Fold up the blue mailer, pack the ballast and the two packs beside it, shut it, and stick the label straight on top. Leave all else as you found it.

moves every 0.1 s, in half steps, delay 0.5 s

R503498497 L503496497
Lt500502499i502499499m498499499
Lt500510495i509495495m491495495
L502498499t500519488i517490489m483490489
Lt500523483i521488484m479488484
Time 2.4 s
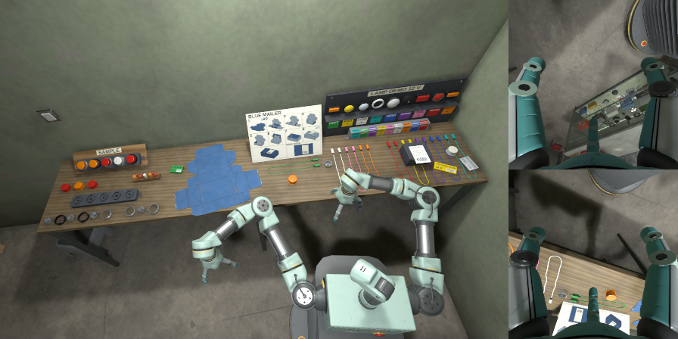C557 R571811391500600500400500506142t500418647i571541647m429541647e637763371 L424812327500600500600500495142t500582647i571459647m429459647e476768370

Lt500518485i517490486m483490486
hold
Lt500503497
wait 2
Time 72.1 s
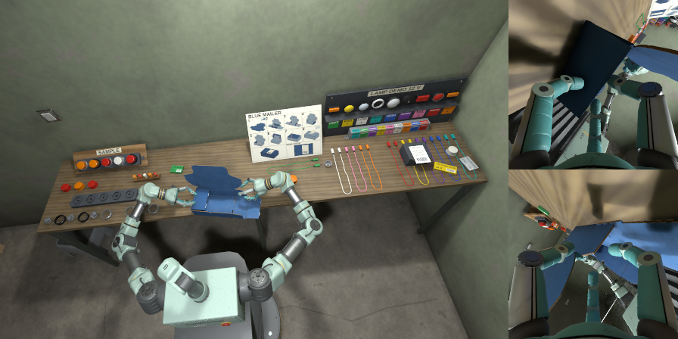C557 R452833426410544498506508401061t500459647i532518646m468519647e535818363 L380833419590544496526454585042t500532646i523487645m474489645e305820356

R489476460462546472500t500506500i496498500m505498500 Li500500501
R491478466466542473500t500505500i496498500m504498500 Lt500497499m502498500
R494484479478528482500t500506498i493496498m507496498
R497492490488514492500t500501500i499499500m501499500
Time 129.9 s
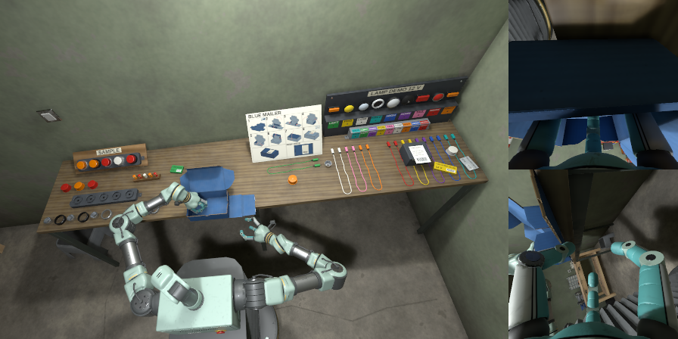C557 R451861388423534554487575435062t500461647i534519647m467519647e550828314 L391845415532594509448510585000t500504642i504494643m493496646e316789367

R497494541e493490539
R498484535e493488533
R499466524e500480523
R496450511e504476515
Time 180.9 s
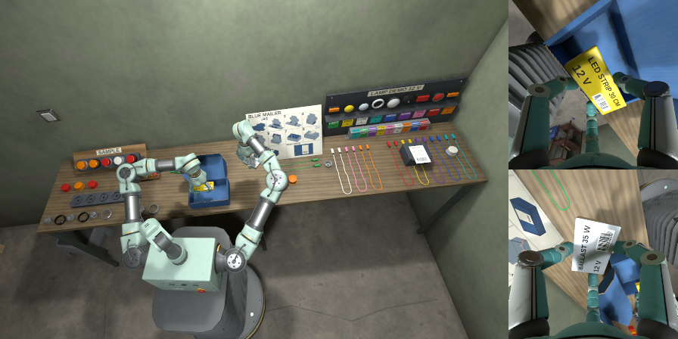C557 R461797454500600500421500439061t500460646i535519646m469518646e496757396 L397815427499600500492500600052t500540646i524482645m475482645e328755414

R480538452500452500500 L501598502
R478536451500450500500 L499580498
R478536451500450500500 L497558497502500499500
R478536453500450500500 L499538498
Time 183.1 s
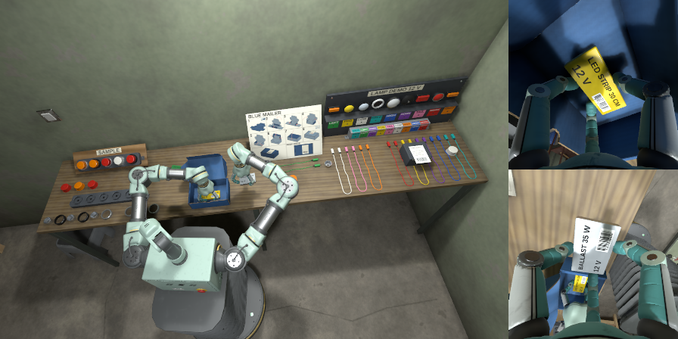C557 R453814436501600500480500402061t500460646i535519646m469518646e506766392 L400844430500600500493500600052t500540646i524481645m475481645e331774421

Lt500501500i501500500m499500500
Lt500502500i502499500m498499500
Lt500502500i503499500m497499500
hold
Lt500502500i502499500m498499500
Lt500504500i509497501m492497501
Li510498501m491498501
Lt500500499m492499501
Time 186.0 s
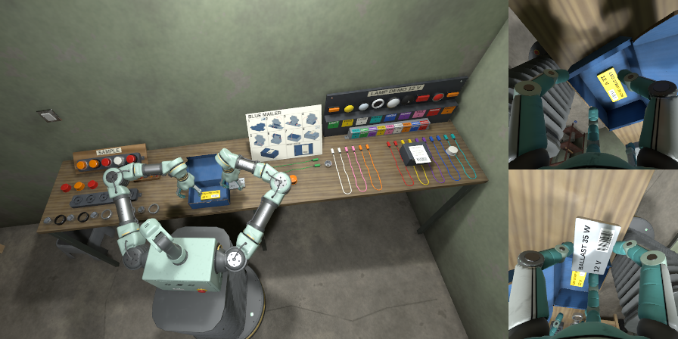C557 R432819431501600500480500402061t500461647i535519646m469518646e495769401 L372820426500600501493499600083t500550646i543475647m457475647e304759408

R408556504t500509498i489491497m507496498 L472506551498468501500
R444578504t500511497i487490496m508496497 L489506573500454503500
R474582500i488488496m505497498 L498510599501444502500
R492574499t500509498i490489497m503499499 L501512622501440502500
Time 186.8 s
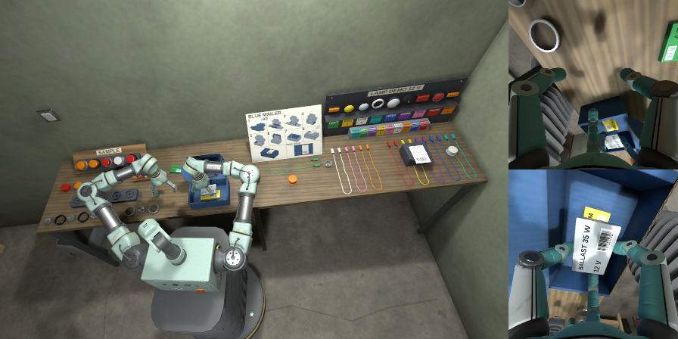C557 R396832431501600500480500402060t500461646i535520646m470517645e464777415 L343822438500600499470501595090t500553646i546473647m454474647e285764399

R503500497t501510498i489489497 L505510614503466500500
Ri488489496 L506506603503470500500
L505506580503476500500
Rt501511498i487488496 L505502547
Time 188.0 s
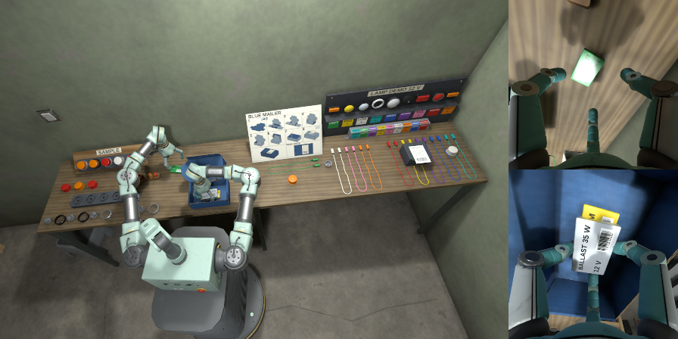C557 R396840431501600500480500402060t500461647i535520646m469517645e464783416 L343827485500600500425500566090t500553646i546473647m454474647e318771418

hold
Ri491490497
Rt500509498i489490497m502499499
L502496496
hold
Rt500506499i493492498 L502500496t500499500
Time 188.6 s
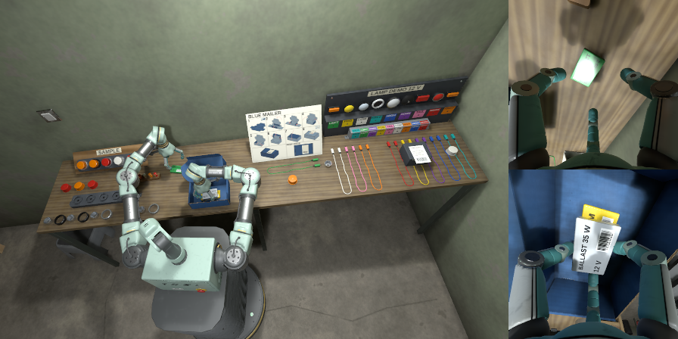C557 R396841431500600500480500402061t500461647i535520646m469518646e465784416 L343828485500600500425500566090t500553646i546473647m454474647e318771418

Rt500502500i498497500m501500500 L501524494t500495500i495503500m505503500
R500498497t500499500i501500500m499500500 L498548491t500498500i498501500m502501500
Rt500498500i502501500m498501500 L498562491500498500500t500495500i494503500m505503500
Rt500500499i500500499m499500500 L499560493t500501500i501500500m499500500
Rt500499500i501500500m498501500 L501554494
Rt500496500i503502500m496502500 L501546494
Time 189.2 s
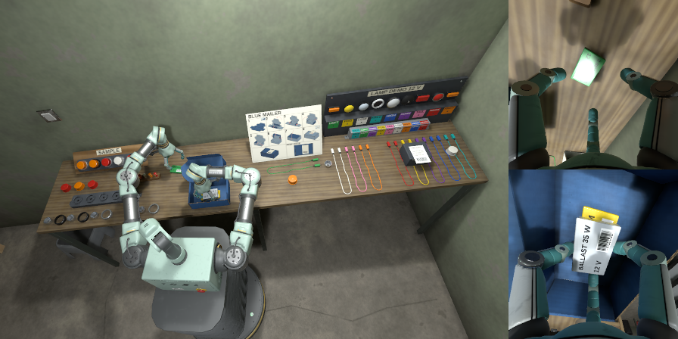C557 R397841431501600500480500402061t500461647i535520646m469518645e465784416 L343828485500600500425500566089t500552646i546474647m455474647e318771418

Rt500490500i509505500m490506501 L502538496i501499500
R502498499t500492500i507504500m490506501 L502528496t500497500i497501500m503501500
Ri504502500 L502518496t500496500i495503499m505502499
Rt500499500 Lt500497500i497502500m503501500
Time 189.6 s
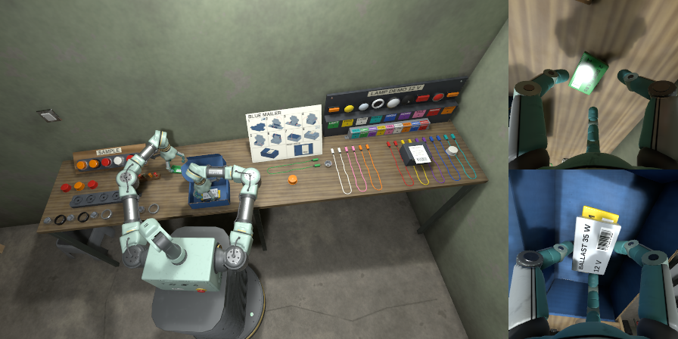C557 R397841431501600500480500402064t500459646i537521646m468518646e465784416 L343837484500600500424500565082t500549646i542476647m458476647e315777418

Lt500496500i495503500m505503500
R502494499 Lt500496500i497501500m503502500
R502476499 Lt500497500i496502500m504502500
R503452497t500499500 L500496497t500494500i492505499m508505499
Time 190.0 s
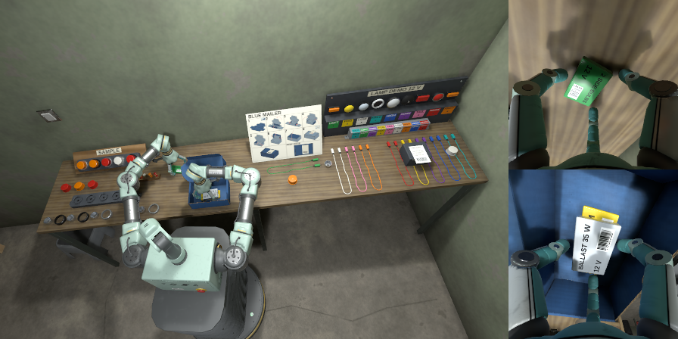C557 R397841431501600500480500402082t500450647i544525646m459524647e465784416 L343844484500600500424500565082t500549646i543475647m458476647e314781419

R506418498 Lt500490498i487508497m513508497
R516396495 Lt500489498i485509497m514508497
R554398487 Lt500490498i486509496m510504497
R591418479500496503500t500496500i503502500m496502500 Li485511496m507500499
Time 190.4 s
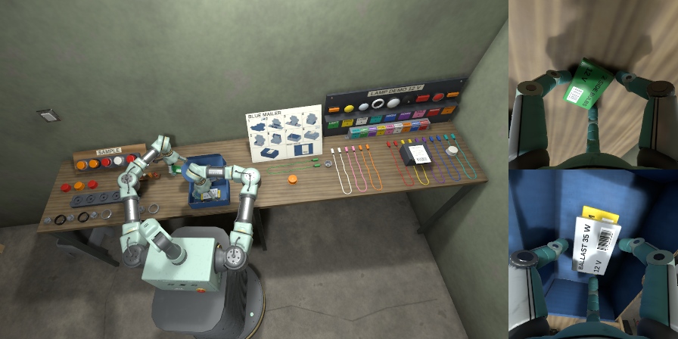C557 R397841431501600500480500402084t500450647i544525646m457525647e465783416 L343845484500600500424500565072t500544646i538478646m462478647e314781419

R608446472505482509500 Lt500495499i486509496m508500498
R604466470508466519500i503502500
R593478469512452524500t500497500i503502500m497502500
R586482470513446526500
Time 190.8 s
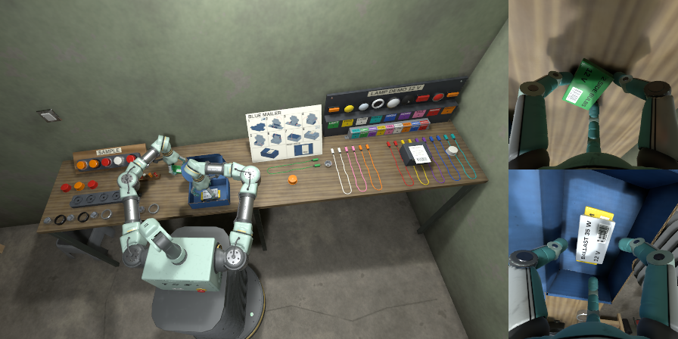C557 R398828431501600500480500402084t500450647i544525646m457525647e467773414 L343845484500600500424500565060t500539646i536478646m469486645e314781419

R583484469514446527500
R583484469514446527500
R584484471513446528500
R584484471513444528500
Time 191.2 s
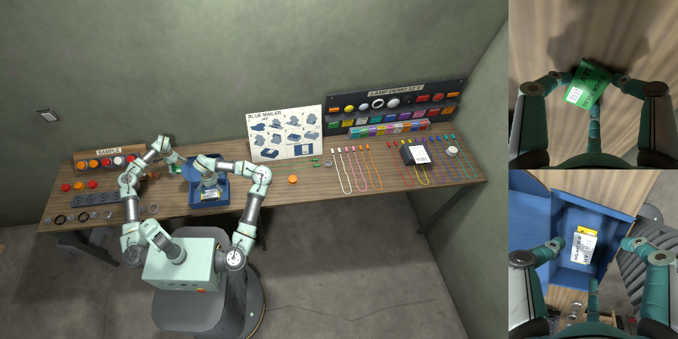C557 R414819427494600503491502400092t500446647i547527646m454526647e487771406 L343845484500600500424500565059t500538646i536479646m470487645e314781419

R584484471513444528500
R579484470513448526500
R555488479509462518500
R528492487
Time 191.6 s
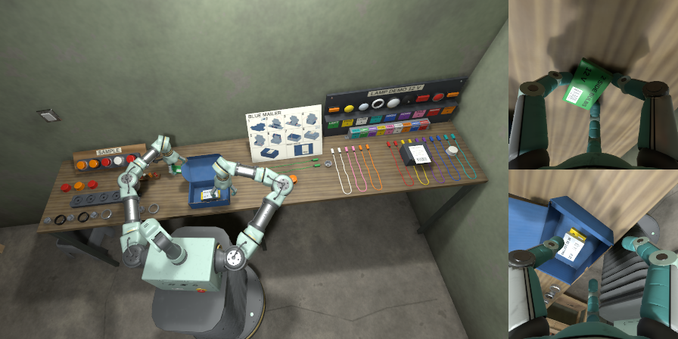C557 R428816423477597506521511403096t500444647i548528646m452528647e508777394 L343845484500600500424500565059t500538646i536479646m470487645e314781419

hold
Lm508499499
hold
hold
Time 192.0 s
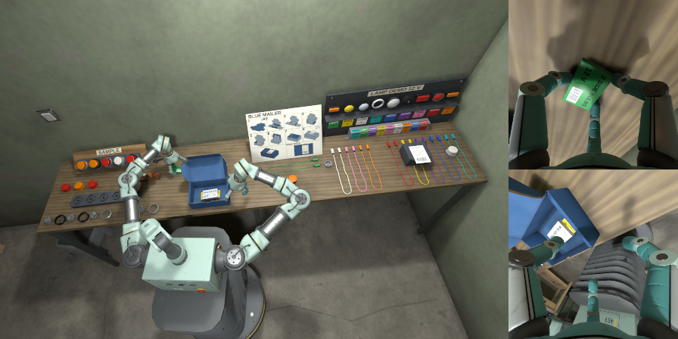C557 R441814418460592503547523415096t500444647i548528646m452528647e522783380 L343845484500600500424500565059t500538646i536479646m470487645e314781419

hold
hold
R496498498 L497496497
hold
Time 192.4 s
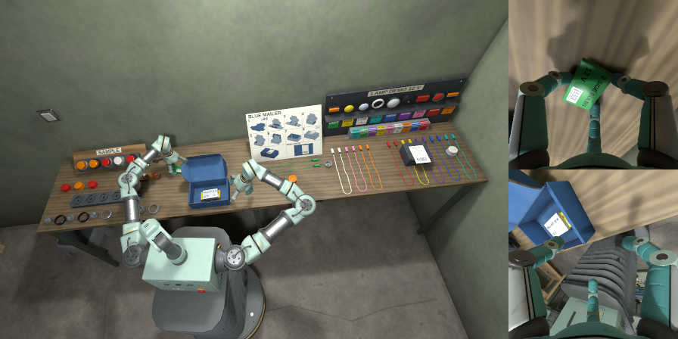C557 R443814418458591502551526418096t500444647i548528646m452528647e523783379 L343845484500600500424500565059t500538646i536479646m470487645e314781419

hold
Li485508496m509498498
hold
hold
L497480497i486509497
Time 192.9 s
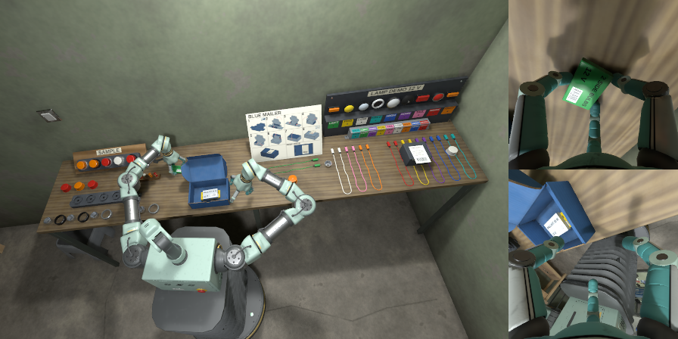C557 R443813418458591502551525418096t500444647i548528646m452528647e522783379 L343845484500600500424500565059t500538646i536479646m470487645e314781419

L498458494
L499422473500498500500
L501398443i485509496
L500404408500492500500t500495499i486509496m507501498
L499426380500486500500
L499452355499482498500
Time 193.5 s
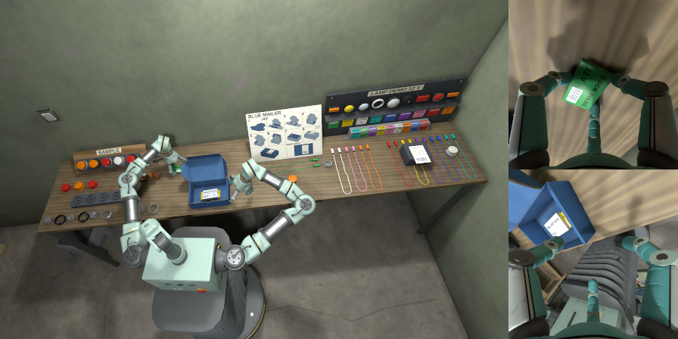C557 R443814418458591502551525418096t500444647i548528646m452528647e522783379 L343844484500600500424500565059t500537646i536478646m470486645e314779419

L501462332499480498500
L501470319497478500500
L503474318497478500500
L503480341497478500500
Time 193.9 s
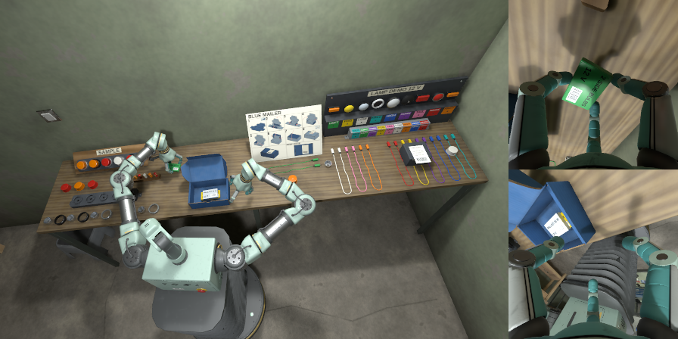C557 R443814418458591502551525418096t500444647i548528646m452528647e522783379 L343829474500600501423500563059t500537646i536479646m470486645e304769412

L510488384497480500500
L539492430497484500500
L590496469e559488542
L642498491
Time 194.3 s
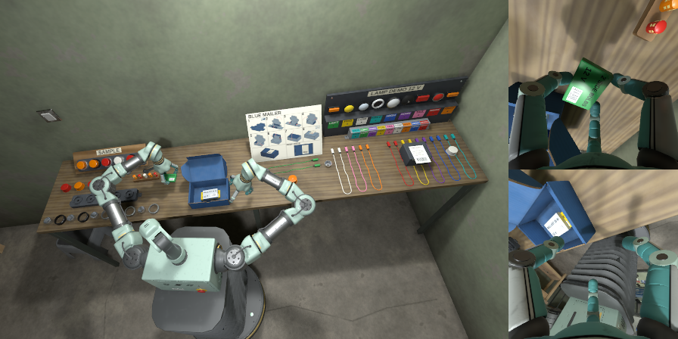C557 R443814418458591502551525418096t500444647i548528646m452528647e522783379 L343823448500600501416500554059t500537646i536479646m470487645e287766401

L675498504
L684498509
L681498514m508499499
L664510519
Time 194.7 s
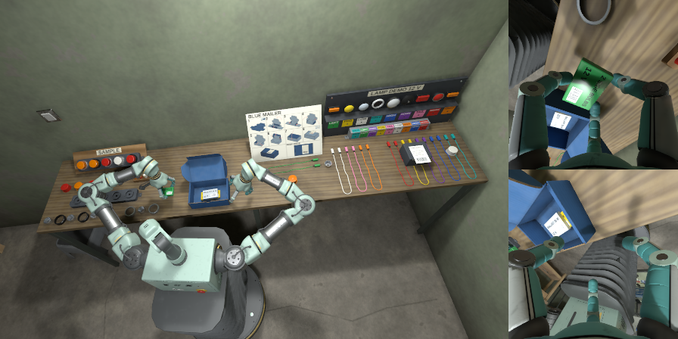C557 R442813417458591502551525418096t500444647i548528646m452528647e522783379 L347821429500600500410500544059t500537646i536479646m470487645e285765400

L643538521
R497496497 L609562518
L564576510
L527570504
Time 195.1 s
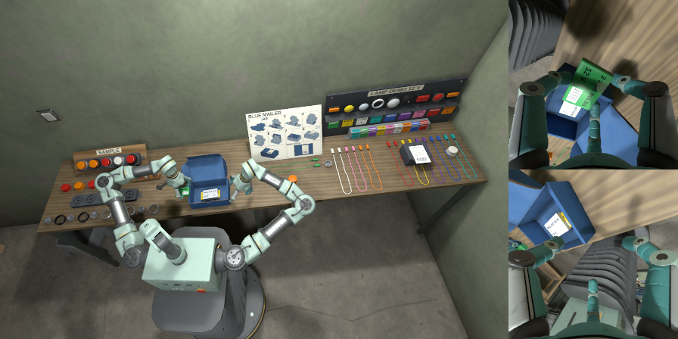C557 R443814418458591502551525418096t500444647i548528646m452528647e522783379 L374821430500600499410500544059t500537646i536479646m470487645e310763413

L503554500
L497534497
hold
hold
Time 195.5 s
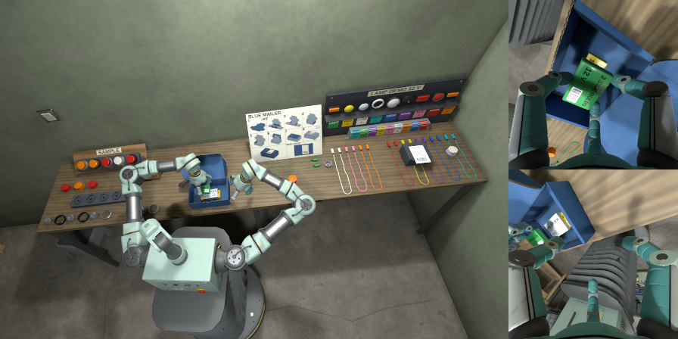C557 R443814418458591502551525418096t500444647i548528646m452528647e522783379 L398828434500600499410500544059t500537646i536479646m470486645e330768419

L499498498
hold
hold
hold
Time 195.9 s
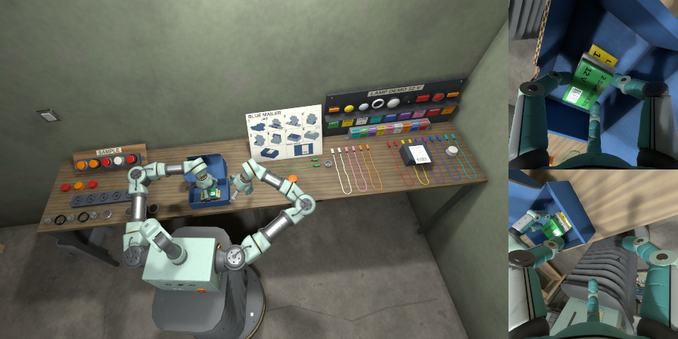C557 R443813418458591502551525418096t500444647i548528646m452528647e522783379 L399837434500600499410500544059t500537646i536479646m470486645e331773421

hold
L497498500
L496498501
hold
hold
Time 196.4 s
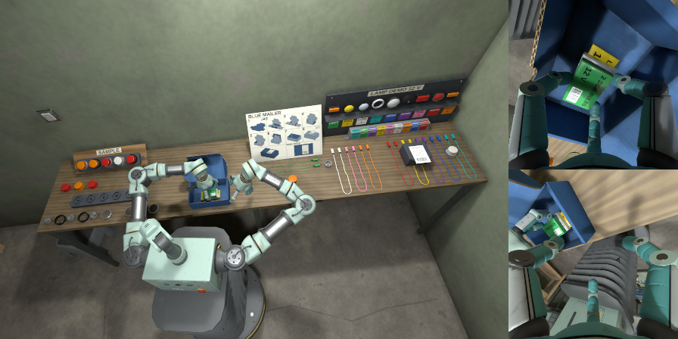C557 R443813418458591502551525418096t500444647i548528646m452528647e522783379 L400837435500600499410500544059t500537646i536479646m470486645e331773421

Li487509497m509498498
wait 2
Li486508497m507501498
hold
Lm506501499
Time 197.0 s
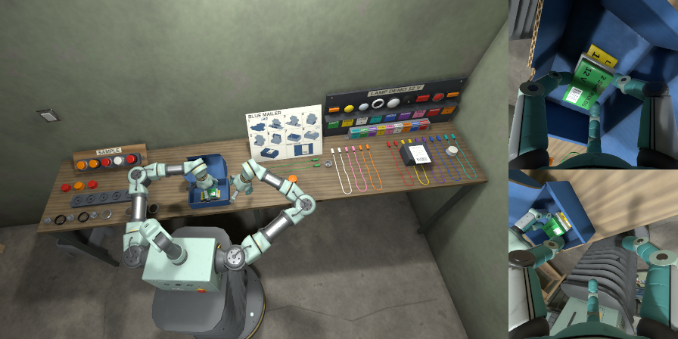C557 R443813418458591502551525418096t500444647i548528646m452528647e522783379 L399837435500600499410500544059t500537646i536479646m470486645e330773421

Lt500498500i491505498m502497500
Lt500502501i497502500m496494501
Lt500504501i499501500m494493501
Lm495493501
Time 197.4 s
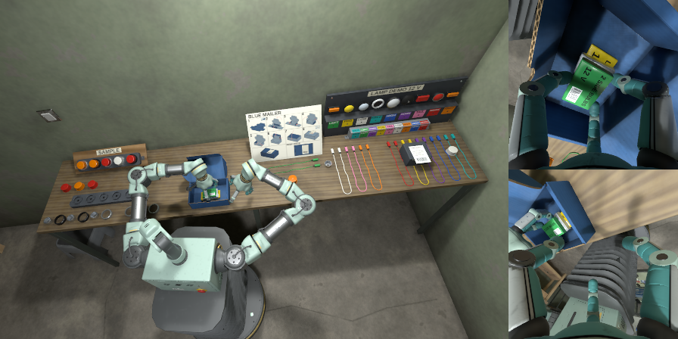C557 R443813418458591502551525418096t500444647i548528646m452528647e522783379 L399837435500600499410500544059t500537646i536479647m471486645e330773421

Lt500503500m496494501
Lt500506500i502500500m494493501
Lt500506500
hold
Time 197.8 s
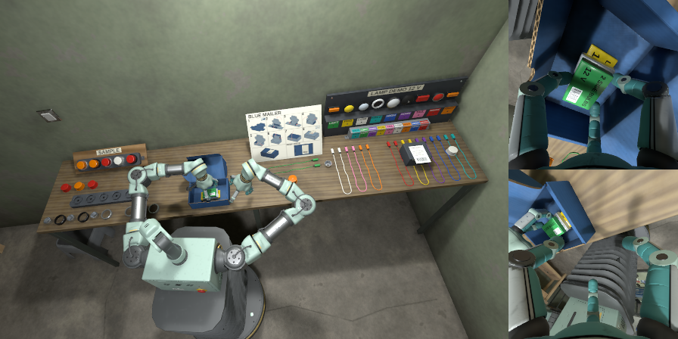C557 R443813418458591502551525418096t500444647i548528646m452528647e522783379 L399837435500600499410500544062t500539646i537478647m468485646e330773421

Lt500501500i501499500m500501500
Li502498500m500501500
hold
hold
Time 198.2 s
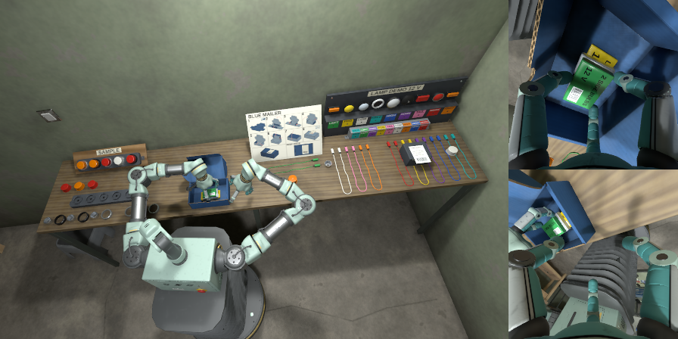C557 R443813418458591502551525418096t500444647i548528646m452528647e522783379 L399837435500600500410500544073t500544647i538478647m461477647e330773421

hold
L497488497
L497470497
L495446497
L488422497
L466414489
L430424477
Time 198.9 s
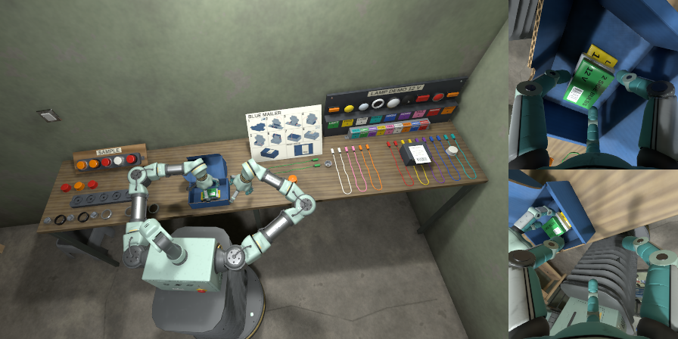C557 R443813418458591502551525418096t500444647i548528646m452528647e522783379 L399837435500600499410500544078t500547647i540477647m459476647e330773421

L417446470
L436470477
hold
hold
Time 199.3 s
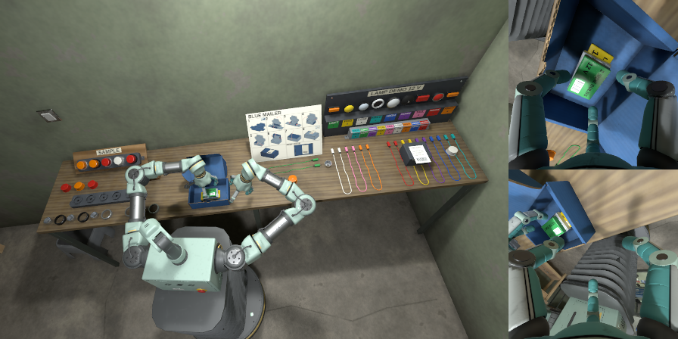C557 R443813418458591502551525418096t500444647i548528646m452528647e522783379 L398827435500600500410500544078t500547647i540477647m459476647e329766419

hold
hold
R489474534499500506500t500501500i499500500
R478452572499498511500
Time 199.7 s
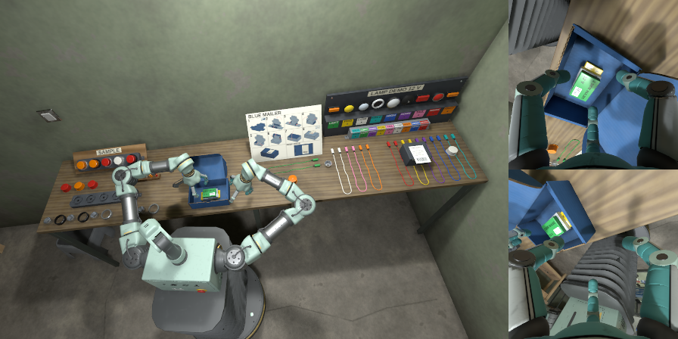C557 R442813417458591502551525418096t500444647i548528646m452528647e522783379 L387820431501600500410501544078t500547647i540477647m459476647e318762415

R469438602498498517500
R466438612498498520500 L498498494502504499500t500504500i504498500m497499499
R469440615496500521500 L506492469505518496500
R469442615498500520500 L516486441511536494500m497499500
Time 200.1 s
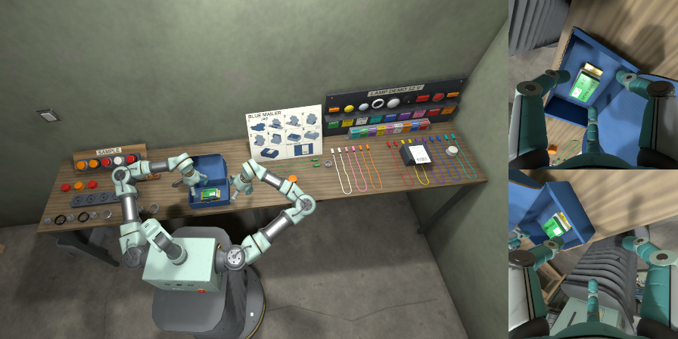C557 R443813418457590502551526418096t500444647i548528646m452528647e522783380 L387820431500600500410500544078t500547647i540477647m459476647e318762415

R469444617498500520500 L520482420514548492500t500505500i504498500m495497500
R468448620498500520500 L521482414515554490500t500504500m496498500
R470456622498500520500 L516486418514554489500t500505500i505497500m496497500
R469462617498500520500 L514488425512554490500i503498500
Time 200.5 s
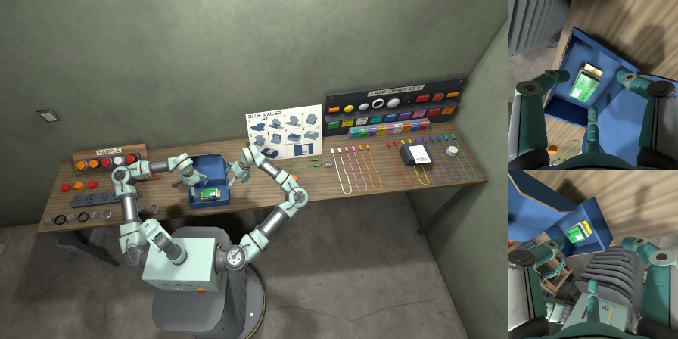C557 R438803436448585499549529418095t500445647i548528646m452528647e513780390 L387820430501600500411500546083t500549647i543475647m458475647e318762415

R470482583498500514500 L511490430512554490500m498499500
R474504544 L508492437512554490500
R476538512501502504500 L506494441514554489500
R476568499 L505496445515556490500
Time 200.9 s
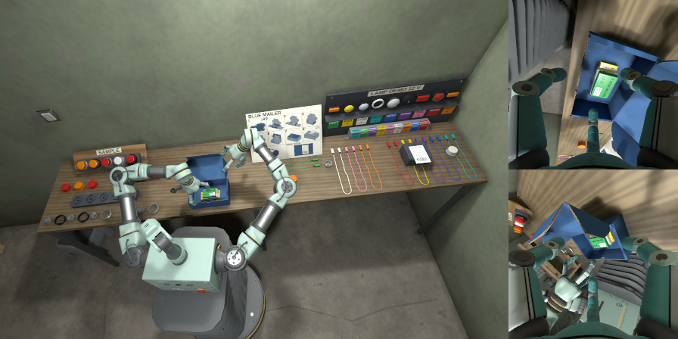C557 R432794456439579497546533417095t500445647i548528646m452528647e499775401 L391817417507599508428499569092t500554647i546473647m453473647e317760414

R475604494 L502498452515556490500
R473624496 L503500459514556492500
R479602496 L501500466512554490500
R488558497 L502502470512554490500
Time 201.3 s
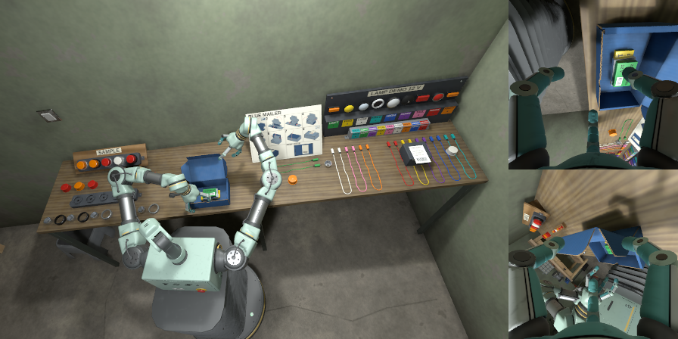C557 R427794467434575496544535417095t500445647i548528646m452528647e488774407 L393816407515598512453497588096t500556647i548472647m452472647e316760414

L498502476514556489500
L499504480515556490500
R499498496 L500504487515556490500
L501506494514554492500
